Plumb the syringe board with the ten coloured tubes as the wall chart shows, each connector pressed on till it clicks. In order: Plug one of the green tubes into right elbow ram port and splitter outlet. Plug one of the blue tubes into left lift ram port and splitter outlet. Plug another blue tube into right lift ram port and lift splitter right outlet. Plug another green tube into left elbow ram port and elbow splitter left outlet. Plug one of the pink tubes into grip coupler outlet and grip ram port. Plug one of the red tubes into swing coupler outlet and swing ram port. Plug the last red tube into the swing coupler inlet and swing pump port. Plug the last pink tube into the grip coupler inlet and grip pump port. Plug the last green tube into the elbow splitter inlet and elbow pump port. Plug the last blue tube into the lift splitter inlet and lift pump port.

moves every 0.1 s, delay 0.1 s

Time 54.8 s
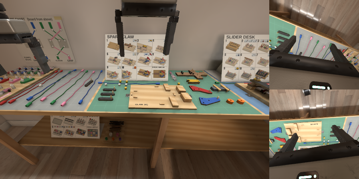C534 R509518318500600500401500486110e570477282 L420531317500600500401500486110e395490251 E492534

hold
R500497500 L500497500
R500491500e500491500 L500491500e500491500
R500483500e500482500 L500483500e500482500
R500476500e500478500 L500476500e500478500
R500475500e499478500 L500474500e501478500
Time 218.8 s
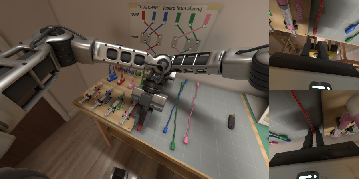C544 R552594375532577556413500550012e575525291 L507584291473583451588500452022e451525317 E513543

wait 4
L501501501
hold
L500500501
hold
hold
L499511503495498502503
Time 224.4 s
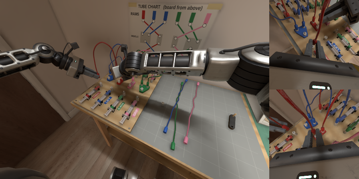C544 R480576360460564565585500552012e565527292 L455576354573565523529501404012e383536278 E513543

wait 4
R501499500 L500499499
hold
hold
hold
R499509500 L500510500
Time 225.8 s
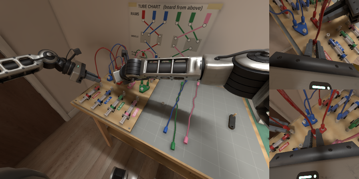C544 R480582360460564565585500552012e565531292 L455582354573565523529501404012e383537278 E513543

R500511500 L500511500
R500515500499499500500 L500514500
R500519500 L500519500
R500522500 L500521500
R500518500 L500518500
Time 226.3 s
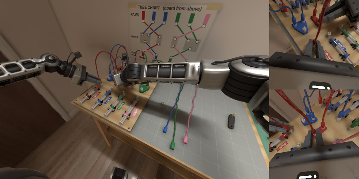C543 R480585361458562566585500553012e565534293 L455585355574563524529502404012e383538279 E513543

hold
hold
R500510500 L500510500
R500503500496501498510 L500503500497501503510
R500501500497501498509e496491501 L500501500498501502509
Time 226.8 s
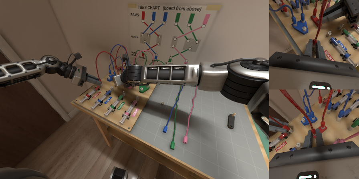C543 R480585360459563566585500553013e565534293 L455585355574563524529501404012e383538278 E513543

hold
L501499500500500501500
R501499499 L499499500
R504493494 L493493498
R508484488 L486484496
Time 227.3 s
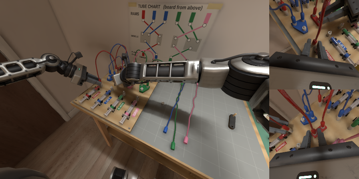C544 R480584359460564565585500552021e566531292 L455585354573564522529500404021e382537277 E513543

R509472486 L484471496
R507460488 L486459496
R504447493 L491448498
R502438498e503464494 L496439500
R500434501e499461492 L499434502
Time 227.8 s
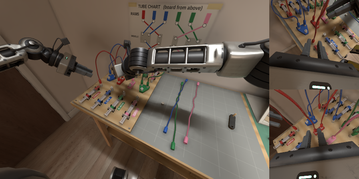C544 R484563354460564565585500552021e572517290 L448563353573564522529501404021e381533274 E513543

R499435501 L501434501
R499447501 L501447501e507490512
R503463501500499499500 L502463499499499500500e506490509
R518480500502496494500 L509481493495498502500
R536491499504492487500 L518492486490497505500
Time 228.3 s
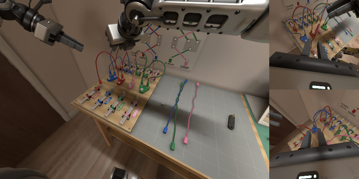C544 R485536354460565565584498554021e573505286 L449536352573565522530499405021e384528280 E513543

R555494499506488480500 L531497477484496507500
R567497499506485474500 L539498471480494509500
R568498499506483473500 L541499469479493510500
R564499500505483475500 L541501469481493510500
R559503502503483476500 L541504468483493510500e521485522
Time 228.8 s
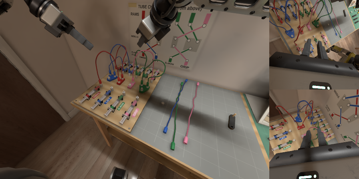C544 R517533353472572563559461570021e593503277 L467534338560580505541475412021e391523291 E513543

R556506503502483477500 L543506468484493511500e524482522
R555509504501484478500 L544509467485492511500e529483524
R555511504501484478500 L546512467485492512500
R553514504501483477500 L546515466485492511500
R551516504501483478500 L546517466485492511500
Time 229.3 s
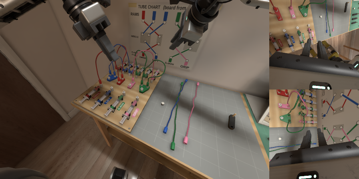C544 R547537355485579559514443581021e605506269 L491539320541590487559463429021e408515304 E513543

R548517505502484478500e514505489 L545517467486492511500
R545517506502484479500 L545518468486492511500
R542518505500484480500 L545519468488492512500
R541521506498485481500 L546522468489493512500
R540524506497485482500 L548525467491493512500
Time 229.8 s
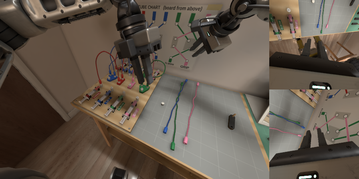C544 R572547357499582557467446577021e611510265 L516549302524592469577463448021e435512314 E513543

R540527506496485482500 L549528466492493513500e563499504
R537529506496485483500 L548530467492493513500e565502499
R534532506496485483500 L544532469492493512500
R527532506497486483500 L536532474492494512500
R521532504496486483500 L528532480492494512500
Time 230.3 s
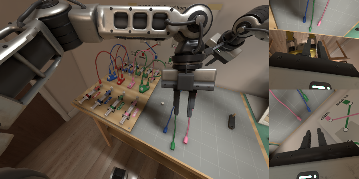C544 R592563361511584552432468566021e613517265 L541565284505590456590477464021e468515313 E513543

R513531503495485483500 L517531487492493513500
R506530502494484483500 L507530493493493514500
R502528501494485484500 L502527496494494514500
R501523501495487486500e493502508 L501523497495495513500
R501513500497492492500 L501514499
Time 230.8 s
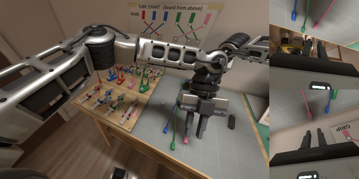C544 R597579362522585549411498545021e610520269 L547581279488582445597498477021e483526309 E513543

R500503500 L500505500500499502500
hold
hold
hold
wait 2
R499501500
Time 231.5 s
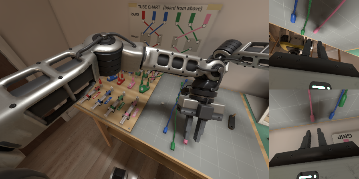C544 R597581362524584548409503541021e610521269 L547584279486581444598502478021e484527308 E513543

hold
hold
hold
R501503500502500500500
R501505500503500501500
R501504500
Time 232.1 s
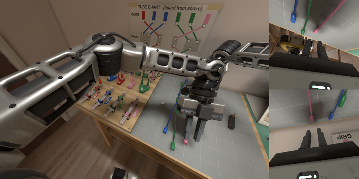C544 R597582362524583550409502541021e611521269 L547583279486581444598502478021e484527308 E513543

hold
hold
R499510498505500498505 L501509503496500500508
R498518497508500497500 L502517506493500500500
R497521497507500498500 L503518505494500500500
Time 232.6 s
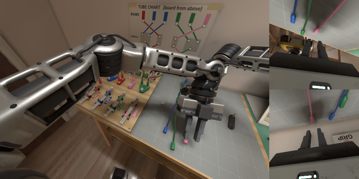C544 R597586362525580554409501541021e612523268 L548586280486579440598501479029e485531308 E513543

R498516498505500499500 L502515503497500500500
R499513498 L500512501
R500510500 L500510501
R500507500 L500507500
R500506500 L500506500
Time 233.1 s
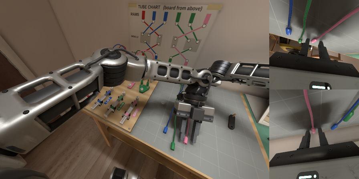C544 R597593361526577559409500541026e612527268 L548593281486576437598500478029e486535307 E513543

hold
L500502500
R500503500500500500474 L500502500500500500471
hold
hold
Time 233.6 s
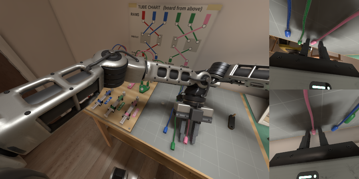C544 R597594361527576559409500541026e613527268 L548594281486577437598500478012e486536308 E513543

hold
hold
hold
hold
hold
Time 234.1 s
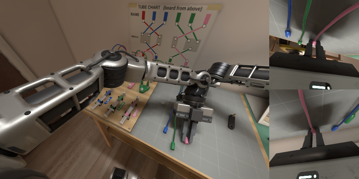C544 R597594361526576559409500541012e613527268 L548594281486576437598500478012e486536308 E513543

hold
hold
R499492499500503504500 L499491502502500498500
R498480497502505508500 L498479504503501495500
R499468495504507510500 L496469506505502492500
R498466493504508511500 L495466508505502491500
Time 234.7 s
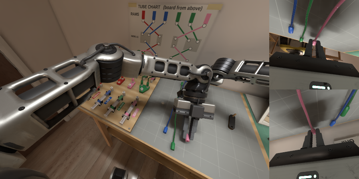C544 R596586359523577560412490547012e615524264 L547586282491580441597494477012e481530310 E513543

R497466493504510514500 L494466511506502490500
R495466492504512516500 L490467513508503489500
R488465490504515521500e506488488 L480466518511505487500
R479465490504518525500 L470465524514506485500
R470467489504520529500 L462467530516507482500
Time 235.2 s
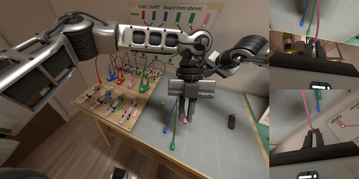C544 R590567355511578562436458565012e619519257 L538567291507590457592477467012e462515314 E513543

R465472487504521531500 L457472533517508481500
R463481483502521530500 L458481536518507483500
R461489480500520529500 L460488540518507486500
R459493475499520529500 L461493546519507488500
R456495471497519529500 L461495552520507488500
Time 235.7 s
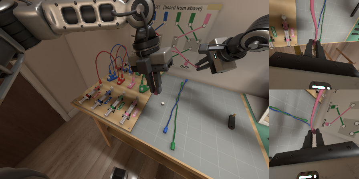C544 R570557344492577564496436577012e621519254 L516557313532594486576466445012e427513312 E513543

R453496469496519529500e501499498 L463496554520507488500
R451497469496519528500 L466497554520506489500
R450498472497518527500 L471498548519506489500
R449499477496518527500 L478499541519506490500e472511484
R443500486494517528500 L485500533520505491500
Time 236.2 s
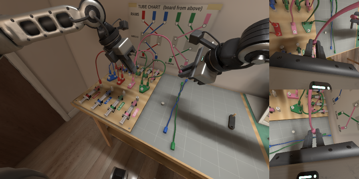C544 R543555329476572565552453571012e619519257 L499556339552584514561475425012e406521303 E513543

R437502493492517528500 L491501526522505492500
R433504499491516528500e466508541 L494504521522504493500
R433505502491515526500e460511541 L496505518520503493500
R448507502493512520500e467514531 L498507512515502495500
R467512501496507513500e477517519 L499513507510502497500
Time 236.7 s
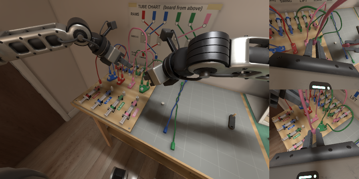C544 R510558328461567564583496555012e602524277 L496558350563567538554497416012e397527297 E513543

R486528501499503506500e492522508 L500528503
R496543501e497527503 L499542501e498508499
R500538500 L500537500
R501523499e501510499 L500522500e500512500
R501510499e501506499 L500510499
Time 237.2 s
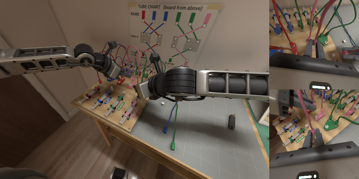C544 R506574328459565564585501553012e599535280 L496574351565565540553500415012e396532296 E513543

R500503500e499505500 L499503500
Re500502500
hold
hold
hold
R500512500 L501510500
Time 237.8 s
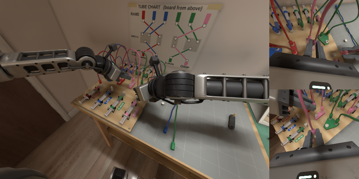C544 R506575328459565564585500553012e599536280 L496574351565565540553500415012e396533296 E513543

R500523499 L501519500
R500520499 L501518500
R500510499 L500510500
R500507499 L500507499
R500508500e499503500 L500508500
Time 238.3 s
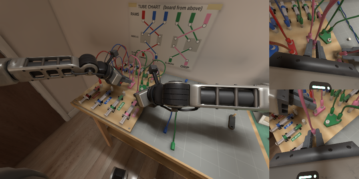C544 R506582328460565564585500553012e599542279 L496581351565565540553500415012e397536297 E513543

R500511500e499503500 L500511500501500500500
R500514500 L500515500
R500518500 L500518500
R500521500 L500521500
R501517500 L500518500
